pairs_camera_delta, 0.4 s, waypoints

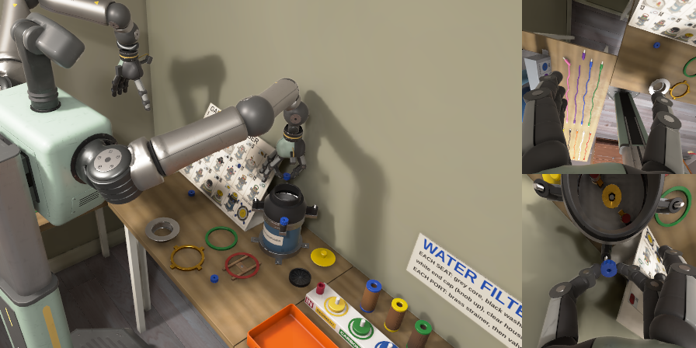R 85 2 1632, -9 79 60, -99 -1 -12, 18, tips 0 -19 145, 23 77 145, 0 17 146, -23 79 145. L -440 -261 1707, -7 80 60, 76 43 -48, 126, tips 0 76 145, 23 -74 147, 0 -74 147, -23 -74 147. Base. Camera 1201, 7 -79 -60

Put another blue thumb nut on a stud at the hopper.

R: position x=+1 y=+2 z=+1 rotation rx=+0.2 ry=+0.1 rz=-0.4 grip=-15 thumb thumb_x=+0 thumb_y=+8 thumb_z=-2 index index_x=+0 index_y=+1 index_z=+0 middle middle_x=+0 middle_y=-11 middle_z=-4 ring ring_x=+0 ring_y=+0 ring_z=+0 | L: position x=+0 y=+0 z=-1 | base forward=+0 left=+0 turn_left=+0.0
